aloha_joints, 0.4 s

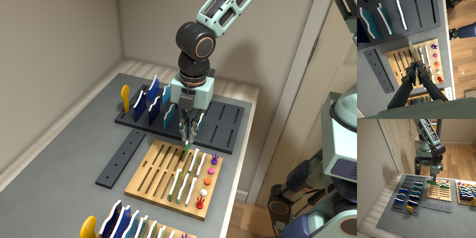R joints 18 38 48 111 -38 48 -39, 454 155 140, -1 0 -100, -100 -1 1, 5. Torso joints 429. Base. Camera 308 710 688, 23 -72 -65, -94 -34 4
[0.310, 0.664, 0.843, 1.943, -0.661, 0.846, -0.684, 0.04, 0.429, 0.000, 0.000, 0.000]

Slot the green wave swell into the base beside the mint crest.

[0.204, 0.747, 0.792, 1.923, -0.739, 0.793, -0.573, 0.00, 0.430, 0.000, 0.000, 0.000]
